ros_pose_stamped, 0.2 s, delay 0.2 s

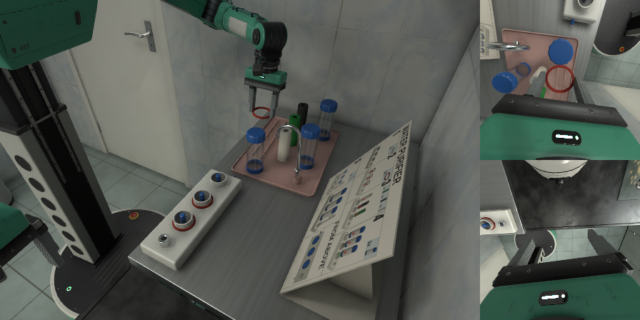R 465 -432 1066, 0 0 -100, 0 -100 0, 110. L 567 253 1001, -2 -12 -99, -99 14 0, 58. Base. Camera 798 -483 1429, -30 72 -63, 93 38 -1
right_pose: {position: {x: 0.4654, y: -0.4324, z: 1.0656}, orientation: {x: -1.000, y: 0.000, z: 0.001, w: 0.001}}
right_gripper: {position: 0.1100}
left_pose: {position: {x: 0.5670, y: 0.2532, z: 1.0007}, orientation: {x: 0.654, y: -0.754, z: 0.040, w: 0.045}}
left_gripper: {position: 0.0578}
base: {forward: 0.0000, left: 0.0000, turn_left: 0.000}

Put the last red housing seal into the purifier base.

right_pose: {position: {x: 0.4656, y: -0.4329, z: 1.0653}, orientation: {x: -1.000, y: 0.000, z: 0.001, w: 0.000}}
left_pose: {position: {x: 0.5357, y: 0.1637, z: 0.9963}, orientation: {x: 0.877, y: -0.478, z: 0.048, w: 0.028}}
left_gripper: {position: 0.0496}
